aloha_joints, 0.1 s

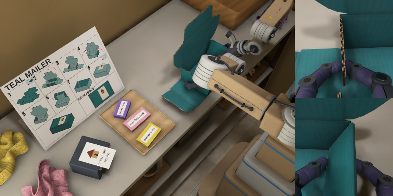R joints 92 4 -127 98 -52 -50 -92, 499 -108 27, 72 4 -69, 6 -100 0, 34, tips 0 -34 146, 0 17 147. L joints 88 2 -123 96 -61 -54 -83, 486 104 16, 73 0 -68, 2 -100 3, 0, tips 0 6 145, 0 -7 146. Torso joints 536. Base. Camera 6 889 1150, 39 -43 -81, -73 -69 1
[1.527, 0.035, -2.146, 1.677, -1.068, -0.934, -1.443, 0.00, 0.000, 0.006, 0.145, 0.000, -0.007, 0.146, 1.609, 0.072, -2.213, 1.706, -0.910, -0.870, -1.602, 0.27, 0.000, -0.034, 0.146, 0.000, 0.017, 0.147, 0.536, 0.000, 0.000, 0.000]

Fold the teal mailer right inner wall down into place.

[1.502, 0.023, -2.172, 1.658, -1.043, -0.968, -1.447, 0.00, 0.000, -0.017, 0.132, 0.000, 0.026, 0.123, 1.610, 0.077, -2.220, 1.706, -0.897, -0.873, -1.610, 0.00, 0.000, -0.010, 0.138, 0.000, -0.012, 0.131, 0.535, 0.000, 0.000, 0.000]
